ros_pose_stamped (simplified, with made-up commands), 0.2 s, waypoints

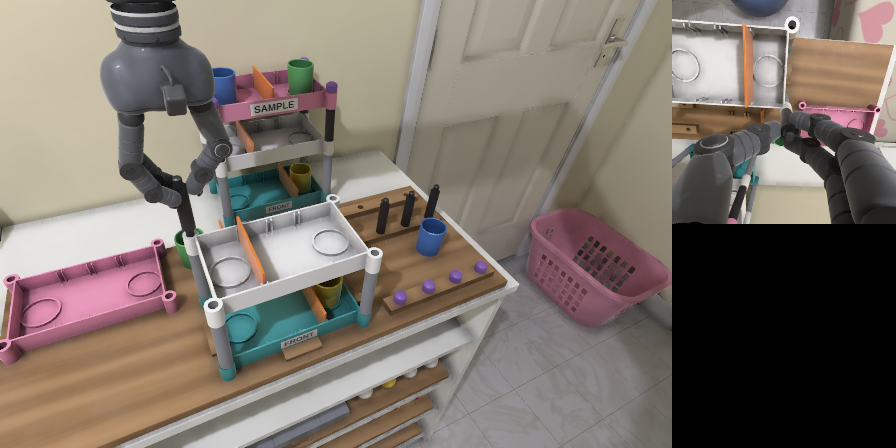R 799 -75 267, 0 2 -100, 37 93 1, 4, tips 0 -14 175, 15 16 178, -15 9 177. Base. Camera 383 116 577, 48 -58 -66, -74 -67 6
pose: {position: {x: 0.7993, y: -0.0751, z: 0.2665}, orientation: {x: -0.186, y: -0.983, z: -0.008, w: 0.004}}
gripper: {position: 0.0039}
thumb: {thumb_x: 0.0000, thumb_y: -0.0136, thumb_z: 0.1754}
index: {index_x: 0.0152, index_y: 0.0161, index_z: 0.1776}
middle: {middle_x: -0.0152, middle_y: 0.0094, middle_z: 0.1766}
base: {forward: 0.0000, left: 0.0000, turn_left: 0.000}

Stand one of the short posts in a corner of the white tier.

pose: {position: {x: 0.7992, y: -0.0750, z: 0.2561}, orientation: {x: -0.186, y: -0.983, z: -0.008, w: 0.004}}
gripper: {position: 0.0000}
thumb: {thumb_x: 0.0000, thumb_y: -0.0035, thumb_z: 0.1714}
index: {index_x: 0.0152, index_y: 0.0043, index_z: 0.1727}
middle: {middle_x: -0.0152, middle_y: 0.0075, middle_z: 0.1757}
